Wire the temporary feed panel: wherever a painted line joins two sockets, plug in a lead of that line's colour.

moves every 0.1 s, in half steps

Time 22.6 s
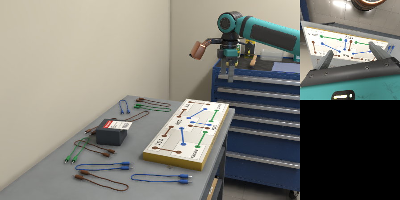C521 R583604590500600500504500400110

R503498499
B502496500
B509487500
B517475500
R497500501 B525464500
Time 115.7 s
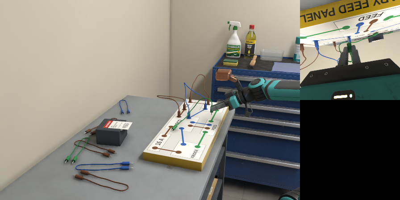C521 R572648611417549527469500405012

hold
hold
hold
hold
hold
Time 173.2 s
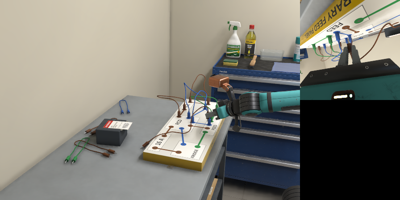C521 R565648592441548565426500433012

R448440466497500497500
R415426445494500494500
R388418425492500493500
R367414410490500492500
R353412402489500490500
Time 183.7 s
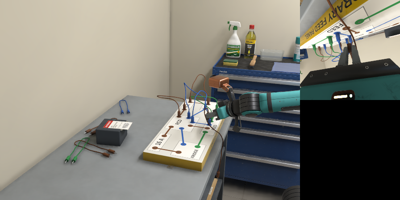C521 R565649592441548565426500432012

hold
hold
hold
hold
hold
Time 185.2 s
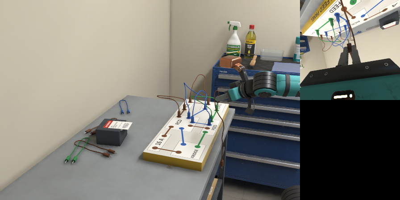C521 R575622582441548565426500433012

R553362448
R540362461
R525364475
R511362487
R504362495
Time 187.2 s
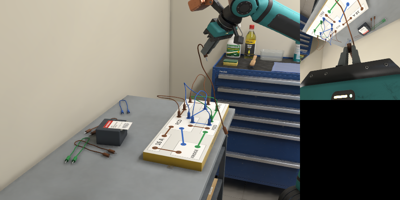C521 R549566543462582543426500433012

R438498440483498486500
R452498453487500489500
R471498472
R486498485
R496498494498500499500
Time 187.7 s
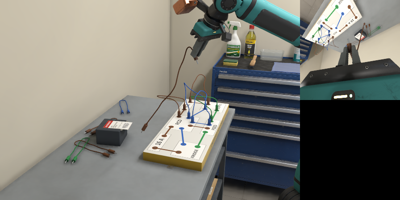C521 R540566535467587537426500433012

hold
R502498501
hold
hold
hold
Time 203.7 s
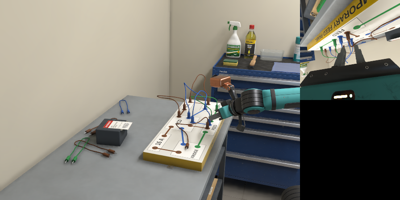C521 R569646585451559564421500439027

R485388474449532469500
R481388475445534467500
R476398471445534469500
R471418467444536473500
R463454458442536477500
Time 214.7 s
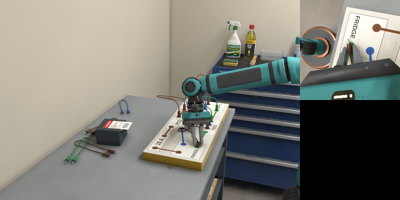C521 R549663550505587451400501492018

R502498501501500503482
hold
hold
R503498499500500500500
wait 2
R501490503
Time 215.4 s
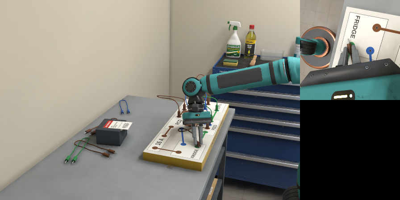C521 R549663550504587452400500492013

R501480504
R501460515506500500500
R503442524513502500500
R502416539525506502500
R502396551537510502500
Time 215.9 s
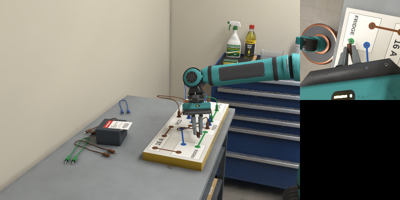C521 R549652555503592460400500494013

R501380561548512501500
R501374568556514502500
R501382580559514500500
R503398594561516499500
R501424612560516496500
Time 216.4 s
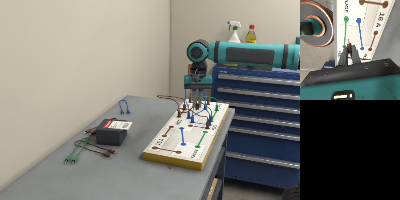C521 R549627572500600500400500505013

R501446626561516495500
R501466639561516493500
R503478646561514493500
R504486642562514491500
R503498627563514489500
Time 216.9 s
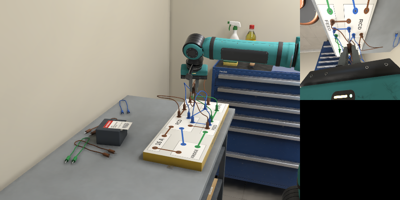C521 R549621599506592538401500515013

R499520588563516487500
R495544541561516486500
R492570487559514486500
R490588448556512484500
R491594436545510485500
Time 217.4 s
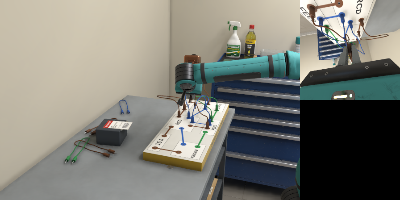C521 R547633605522562576404500527013

R493590443533510490500
R497576463521506494500
R501560479509504497500
R503542490
R503526497
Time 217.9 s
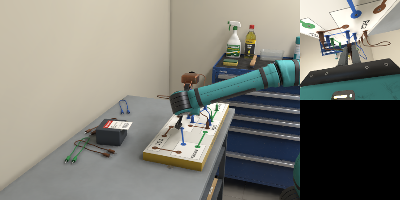C521 R547648599527551582405500531013

R503514499500500500500
hold
hold
hold
R502508501
R504518501
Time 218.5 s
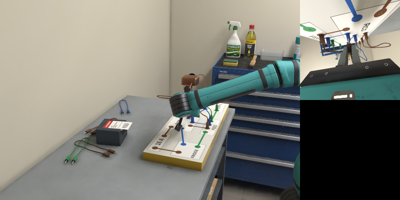C521 R547649599527551582405500531013

R504528501
R502532501
R502530501
R502526501
R503524499
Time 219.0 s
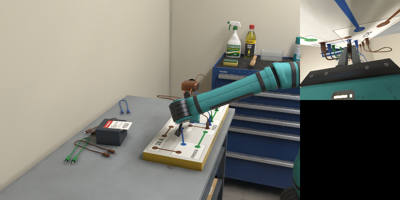C521 R547656599527551582405500531013

R503524499
R501526498
R503528499
R503526499
R502524501
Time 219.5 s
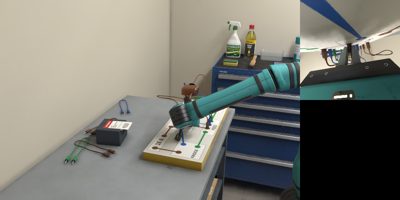C521 R547660599526550583405500531013

R502522501
hold
hold
hold
hold
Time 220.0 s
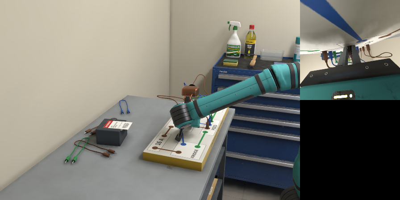C521 R547662598524554581404500529013

R503510503
hold
R500498500504502499500
hold
R502498501502502501500
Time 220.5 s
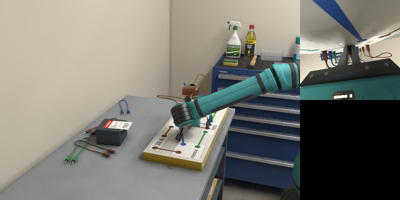C521 R547662598524553581404499529012

hold
hold
R502498501
hold
R502492501
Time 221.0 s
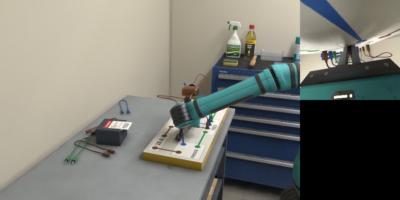C521 R546662598525553581404500529012

R502486501500500500515
R502482501
hold
hold
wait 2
R500492494
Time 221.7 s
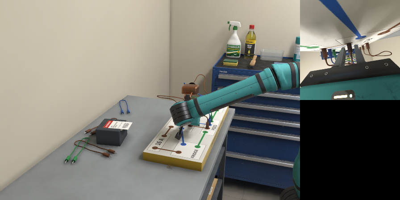C521 R546660599525553581404500529027

R498486487
R495472475499498502500
R492456468497498503500
R490428465490498505500
R492404468481498506500
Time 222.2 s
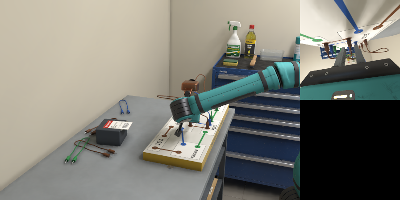C521 R545655594523554581404499528027

R497380478472496508500
R500364487465492510500
R495360503461492510500
R485370514458492512500
R463398536458492512500
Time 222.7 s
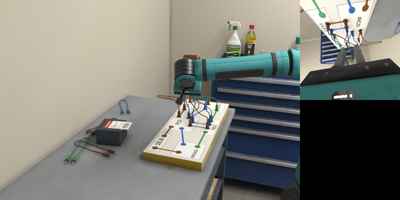C521 R543626592516575564403500524027

R442426557458492512500
R421458580459492510500
R406478595459492510500
R398492606459492510500
R396498607459492510500
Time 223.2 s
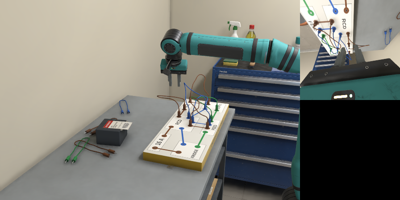C521 R526617608507593537402500518027

R398508606459492510500
R399520602457492509500
R403538599458492507500
R405554597458492507500
R406564594458492507500
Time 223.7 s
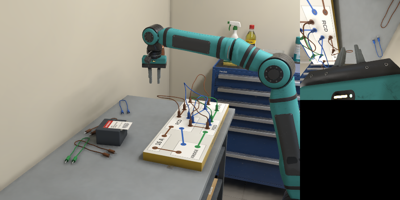C521 R504622630501600506401500512027

R409570592458492507500
R409572590458492505500
R409574590458494505500
R413574587458494505500
R418576583459494503500
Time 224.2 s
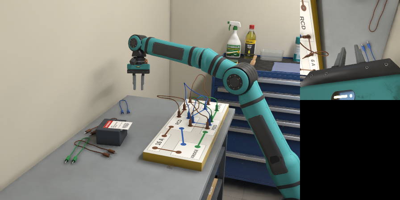C521 R483638650498597474400500507027

R430580574461494502500
R440582560468494502500
R457574541476496503500
R474562523485498501500
R488542511
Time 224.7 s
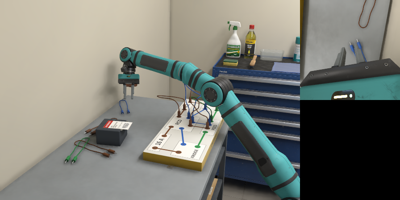C521 R470656662498588453400500503027

R497528503
R502514501
R503504499
hold
hold
hold
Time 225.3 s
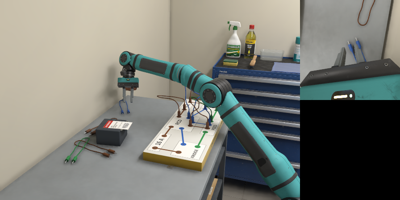C521 R470660663498588452400500503027

hold
R501496496
hold
hold
R503496497
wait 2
R503508499
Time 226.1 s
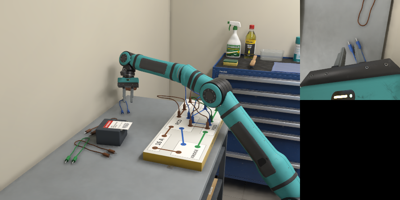C521 R470659663498588452400500503027

R503522499
R503540499
R501552496500502500500
R501552496
R501544496
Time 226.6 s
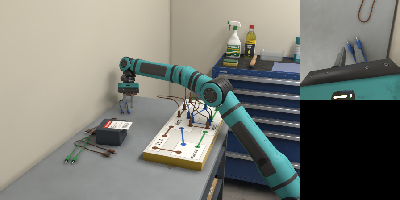C521 R470668663498588452400500504027

R503528499
R503516499
R503506499
hold
hold
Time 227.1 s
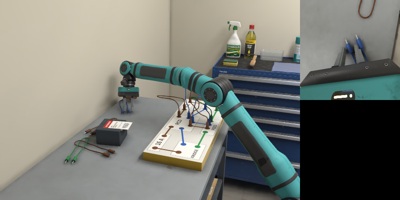C521 R470673663498588452400500504027

R503496499499500502473
hold
hold
hold
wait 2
R501480496
